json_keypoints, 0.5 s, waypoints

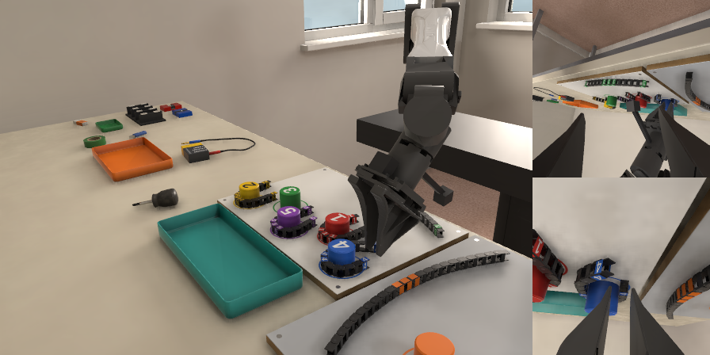R 555 52 27, 67 -3 -75, 2 100 -2, 20. L 265 148 107, 53 -61 -59, 60 76 -25, 75. Camera 982 477 392, -46 -80 -39, -85 52 -6
{"right": {"points": [475.4, 55.2, 116.9, 554.8, 32.1, 27.7, 555.6, 71.9, 27.0]}, "left": {"points": [201.4, 221.4, 177.4, 293.3, 184.6, 94.6, 236.6, 112.2, 118.5]}}

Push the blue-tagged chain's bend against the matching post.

{"right": {"points": [478.1, 55.9, 115.2, 558.3, 33.7, 26.5, 559.0, 73.7, 26.1]}, "left": {"points": [201.3, 221.3, 177.5, 293.2, 184.4, 94.7, 236.5, 112.0, 118.5]}}
